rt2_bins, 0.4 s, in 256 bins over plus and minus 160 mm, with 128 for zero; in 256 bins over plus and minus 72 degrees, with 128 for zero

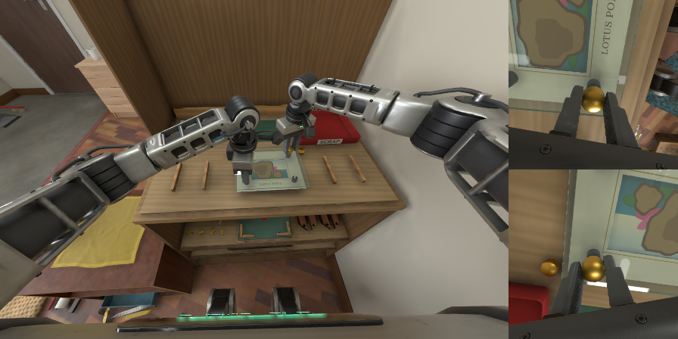R 545 -135 861, 0 0 -100, -41 91 0, 25. L 431 17 861, 0 0 -100, -100 9 0, 25. Base. Camera 116 -2 1272, 63 -1 -78, -2 -100 0

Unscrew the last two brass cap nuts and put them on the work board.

0 128 128 136 128 128 127 212 128 128 135 128 128 128 211 128 128 128
